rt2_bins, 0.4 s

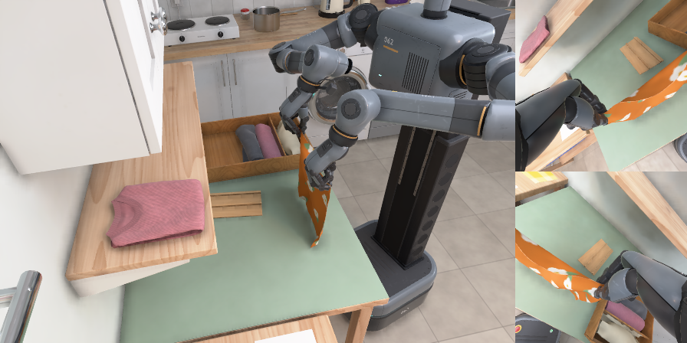R 436 -68 1088, -25 5 -97, 92 -30 -25, 0, tips 15 40 125, 24 51 125, 6 49 126, -14 43 56. L 505 159 1087, -24 11 -96, -92 30 26, 0, tips 16 -42 124, 24 -54 126, 6 -50 124, -14 -43 56. Base. Camera 956 689 1699, -34 -69 -64, -88 47 -5

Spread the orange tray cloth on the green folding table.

0 126 127 130 123 128 129 255 128 128 128 128 128 128 128 128 128 128 128 128 127 130 131 132 124 128 255 128 128 128 128 128 128 128 128 128 128 128 128 128 128 128
